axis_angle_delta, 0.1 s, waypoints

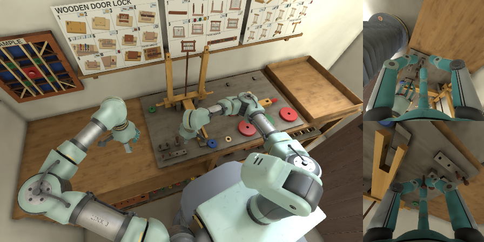R 460 -41 940, 24 -3 -97, 8 100 -1, 8, tips 0 -11 146, 11 6 146, -12 6 146. L 474 233 1074, 0 0 -100, 71 71 0, 27, tips 0 22 146, 19 -11 146, -19 -11 146. Base. Camera 58 215 1780, 49 -28 -83, -47 -88 2

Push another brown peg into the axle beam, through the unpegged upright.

right position: 5.6 -8.6 3.0; rotation: -0.30 -0.92 0.25 21.2; gripper: 0.0; thumb: 0.0 0.9 -0.5; index: -1.3 -0.7 -0.8; middle: 1.4 -0.6 -0.8
left position: 0.0 0.0 0.0; rotation: -0.63 -0.18 0.75 0.2; gripper: 2.7; thumb: 0.0 0.0 0.0; index: 0.0 0.0 0.0; middle: 0.1 0.0 0.0
base: 0.0 0.0 0.0
